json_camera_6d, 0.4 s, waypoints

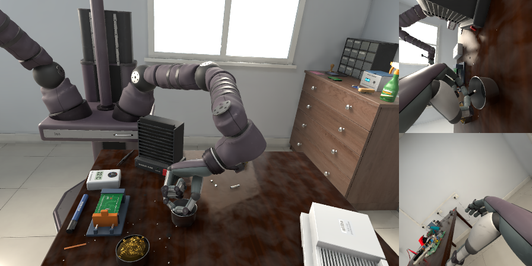R -665 36 550, 85 38 -36, -47 26 -84, 114, tips 15 -24 137, 21 109 141, 4 109 141, -13 110 136, -28 111 118. L -66 193 623, -40 91 -12, 82 29 -49, 0, tips 17 -32 122, 17 -48 123, 7 -37 67, -9 -35 59, -23 -35 54. Camera 486, 6 -90 -42
{"right": {"position": [-0.665, 0.036, 0.550], "rotation": [0.224, -0.890, -0.397, -0.471, 0.257, -0.844], "gripper": 0.114, "thumb": [0.015, -0.024, 0.137], "index": [0.021, 0.109, 0.141], "middle": [0.004, 0.109, 0.141], "ring": [-0.013, 0.110, 0.136], "little": [-0.028, 0.111, 0.118]}, "left": {"position": [-0.066, 0.193, 0.623], "rotation": [0.413, 0.298, 0.861, 0.820, 0.290, -0.494], "gripper": 0.000, "thumb": [0.017, -0.032, 0.122], "index": [0.017, -0.048, 0.123], "middle": [0.007, -0.037, 0.067], "ring": [-0.009, -0.035, 0.059], "little": [-0.023, -0.035, 0.054]}}

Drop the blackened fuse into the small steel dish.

{"right": {"position": [-0.666, 0.036, 0.549], "rotation": [0.223, -0.891, -0.395, -0.471, 0.257, -0.844], "gripper": 0.114, "thumb": [0.015, -0.024, 0.137], "index": [0.021, 0.109, 0.141], "middle": [0.004, 0.109, 0.141], "ring": [-0.013, 0.110, 0.136], "little": [-0.028, 0.111, 0.118]}, "left": {"position": [-0.066, 0.185, 0.620], "rotation": [0.410, 0.294, 0.864, 0.822, 0.292, -0.489], "gripper": 0.009, "thumb": [0.016, -0.020, 0.122], "index": [0.016, -0.061, 0.123], "middle": [0.007, -0.037, 0.069], "ring": [-0.009, -0.034, 0.062], "little": [-0.023, -0.034, 0.056]}}
